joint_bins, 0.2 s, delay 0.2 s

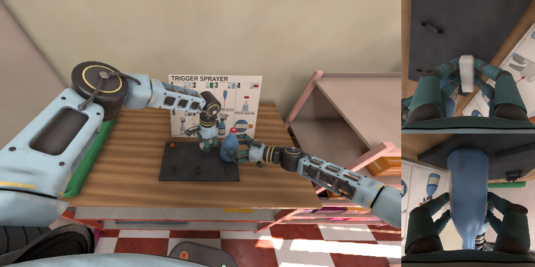R joints 57 45 -90 86 -17 24 -16, 526 -35 93, 30 89 -33, -95 32 0, 56, tips 19 -36 130, 19 37 131, -19 37 131, -19 -37 131. L joints 98 12 -127 72 -70 60 88, 531 74 74, 0 0 -100, 81 59 0, 17, tips 19 14 130, 19 -19 131, -19 -17 131, -19 16 130. Torso joints 751. Head 12 50. Camera 130 15 627, 63 13 -77, 21 -98 0

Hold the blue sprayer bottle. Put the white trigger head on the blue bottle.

128 128 128 128 128 128 128 95 128 128 128 128 128 128 128 128 128 128 128 128 139 132 132 136 132 136 129 4 128 128 128 128 128 128 128 128 128 128 128 128 128 128 128
